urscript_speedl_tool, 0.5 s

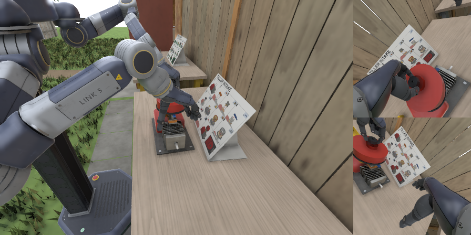R 1 286 407, 0 100 1, 80 0 60, 96, tips 15 -12 123, 21 106 124, 4 107 126, -13 107 122, -28 105 102. L -23 327 710, 0 100 1, -98 -1 18, 15, tips 16 -26 124, 15 -69 125, 7 -43 67, -10 -40 59, -21 -39 54. Base. Camera 606, 1 56 83, 100 -1 0

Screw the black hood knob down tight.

speedl(in_tool([0.000, 0.001, 0.000, 0.00, 0.00, 0.00]), a=5) # right
rq_move(0) # right
set_thumb([0.000, 0.000, 0.000]) # right
set_index([0.000, 0.000, 0.000]) # right
set_middle([0.000, 0.000, 0.000]) # right
set_ring([0.000, 0.000, 0.000]) # right
set_little([0.000, 0.000, 0.000]) # right
speedl(in_tool([-0.001, 0.000, -0.002, 0.00, 0.00, 0.88]), a=5) # left
rq_move(255) # left
set_thumb([0.000, 0.003, 0.002]) # left
set_index([0.000, 0.000, 0.000]) # left
set_middle([0.000, -0.002, -0.005]) # left
set_ring([0.000, -0.002, -0.003]) # left
set_little([-0.001, -0.001, -0.002]) # left
set_base([0.000, 0.000, 0.000])
